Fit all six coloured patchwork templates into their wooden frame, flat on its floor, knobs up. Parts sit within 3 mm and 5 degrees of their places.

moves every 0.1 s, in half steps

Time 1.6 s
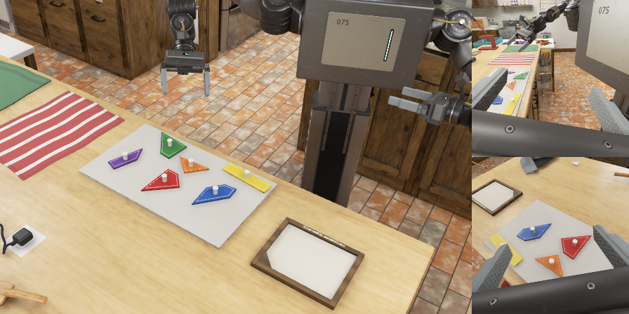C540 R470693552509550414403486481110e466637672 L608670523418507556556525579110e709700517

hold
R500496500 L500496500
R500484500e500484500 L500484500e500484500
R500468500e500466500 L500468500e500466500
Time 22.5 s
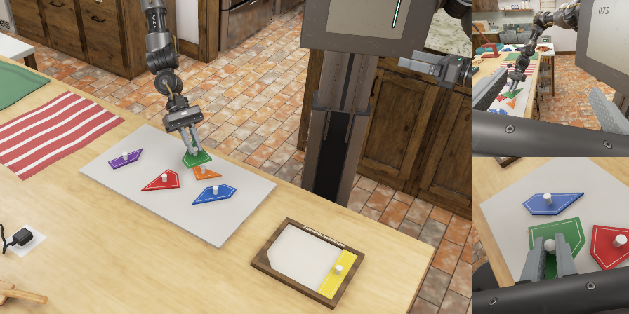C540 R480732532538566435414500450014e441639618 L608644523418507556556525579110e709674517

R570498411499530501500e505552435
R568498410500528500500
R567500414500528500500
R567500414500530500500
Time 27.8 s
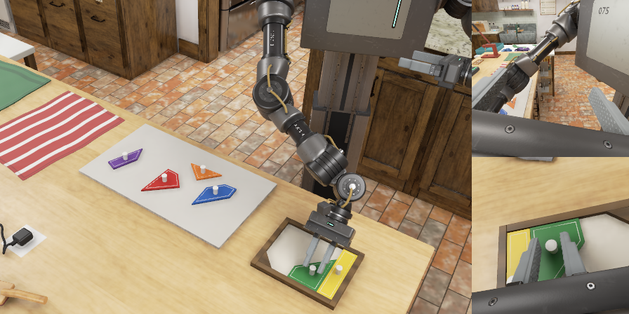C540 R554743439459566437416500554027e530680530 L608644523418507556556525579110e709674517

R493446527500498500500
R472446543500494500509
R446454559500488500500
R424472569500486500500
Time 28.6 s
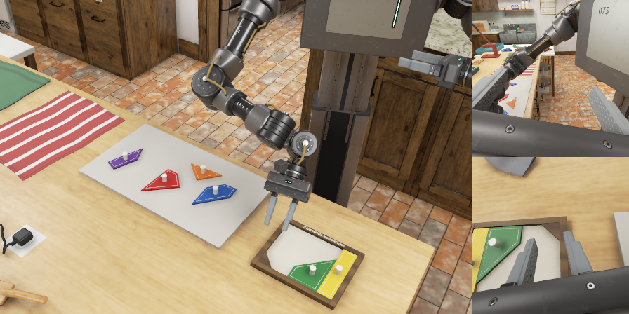C540 R529732463471565430408500539036e490684547 L608644523418507556556525579110e710674517

R410502572500482500500e388470575
R410504572500482500500e391454575
R412502570500482500500
R413502572500484500500
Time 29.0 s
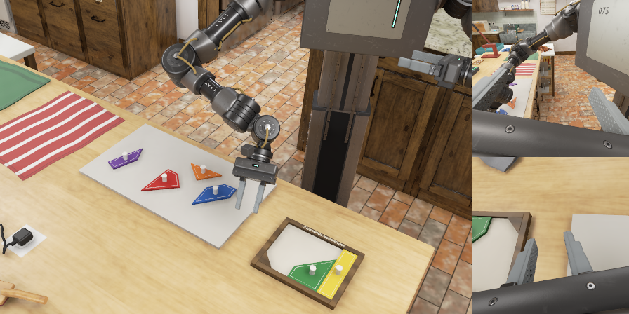C540 R511732477480565427404500527036e468676562 L608644523418507556556525579110e710674517

R413500572500484500500
R415502570500484500500
R413502569500482500500
R412502570500482500500
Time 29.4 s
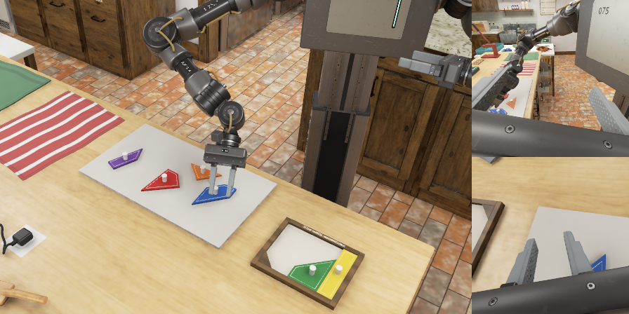C540 R494732492488565425401500515036e452664581 L608644523418507556556525579110e710674517

R412500570500482500500
R416500569500484500500
R416500569500484500500
R415500570500482500500
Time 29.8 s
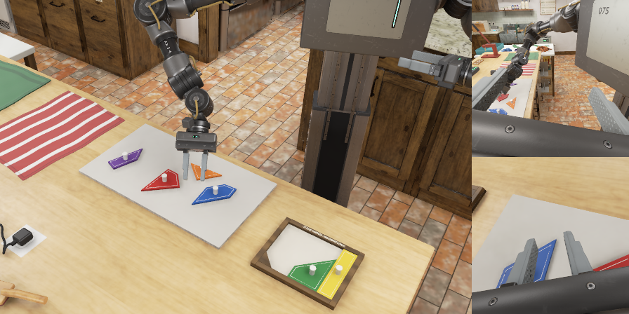C540 R476732506497565424400500504036e444653600 L608644523418507556556525579110e710674517

R415500570500482500500
R415500570500484500500
R415500570500484500500
R412500570500484500500
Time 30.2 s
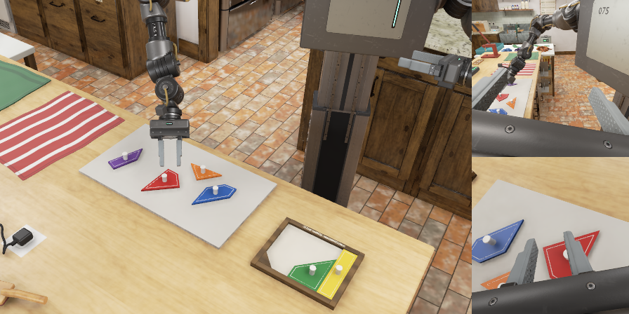C540 R458732521506565424400500492036e442642614 L608644523418507556556525579110e710674517

R413502572500482500500
R416500569500482500500
R413502572500482500500
R415502570500484500500
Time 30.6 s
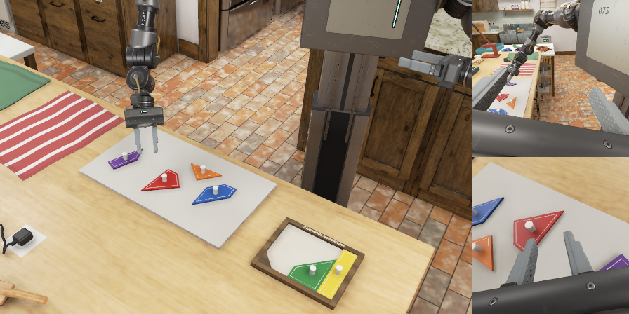C540 R440732535516565426402500479036e441635621 L608644523418507556556525579110e710674517

R415502570500484500500
R420500565500484500500
R430500557500486500500
R445500545500490500500
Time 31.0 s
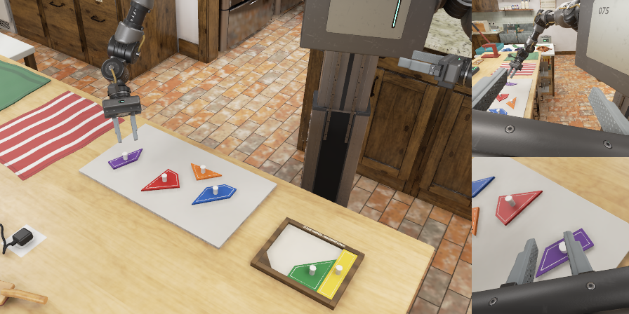C540 R424732548523565428405500469036e442635623 L608644523418507556556525579110e710674517

R462500530500492500500
R478502517
R492502509
R499500501
